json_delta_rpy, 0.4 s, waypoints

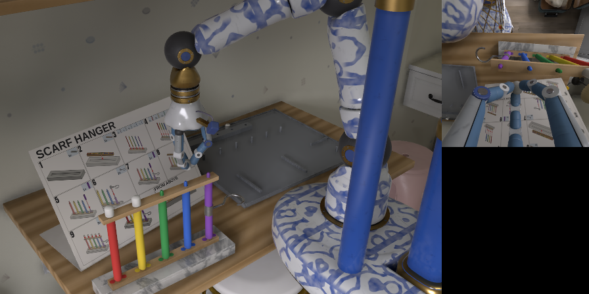R 285 315 258, 0 -1 -100, 44 90 -1, 11, tips 0 -11 146, 14 8 147, -12 7 147. Base. Camera -531 822 834, 70 -51 -49, -59 -81 0

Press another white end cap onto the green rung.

{"arm": {"position": {"x": -26.9, "y": 80.8, "z": 6.5}, "rotation": {"roll": 0.5, "pitch": 0.4, "yaw": -4.1}, "grip": 0.00, "thumb": {"thumb_x": 0.0, "thumb_y": 8.7, "thumb_z": -4.5}, "index": {"index_x": -15.9, "index_y": -6.6, "index_z": -8.2}, "middle": {"middle_x": 16.7, "middle_y": -6.6, "middle_z": -9.0}}, "base": {"forward": 0.0, "left": 0.1, "turn_left": 0.0}}
